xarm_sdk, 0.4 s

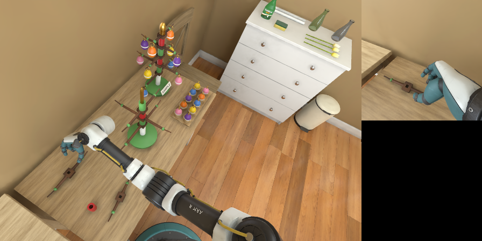R 660 -178 88, -8 50 -86, 99 10 -3, 32, tips 15 14 125, 15 80 125, 6 43 74, -10 41 66, -22 39 59. Base. Camera 240 -88 904, 14 -52 -84, -86 -49 16
arm.set_servo_cartesian([659.8, -178.3, 87.7, -177.8, -30.1, 94.5])
arm.set_gripper_position(285)
arm.move_thumb(15.0, 14.3, 124.7)
arm.move_index(15.3, 79.7, 125.1)
arm.move_middle(6.1, 43.3, 74.0)
arm.move_ring(-10.3, 40.6, 66.1)
arm.move_little(-21.6, 39.2, 59.4)
base.move(0.0, 0.0, 0.0)

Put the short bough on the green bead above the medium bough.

arm.set_servo_cartesian([656.4, -161.7, 65.4, -179.6, -33.2, 92.4])
arm.set_gripper_position(284)
arm.move_thumb(14.8, 14.4, 124.7)
arm.move_middle(6.1, 43.3, 74.1)
arm.move_ring(-10.4, 40.3, 65.8)
arm.move_little(-21.4, 39.2, 60.0)
base.move(0.1, -0.1, 0.0)
